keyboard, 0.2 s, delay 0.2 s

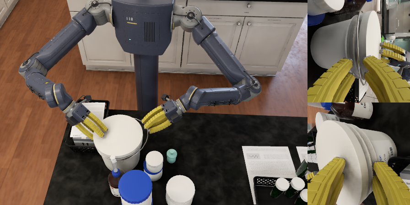R -227 1018 682, 65 69 -30, -63 72 28, 48. L -33 1011 714, -85 38 -36, -37 -93 -10, 17. Camera 1188, 0 77 64, 100 0 0

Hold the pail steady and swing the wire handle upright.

R> x6 L> a1 s2 e1 j1 x1
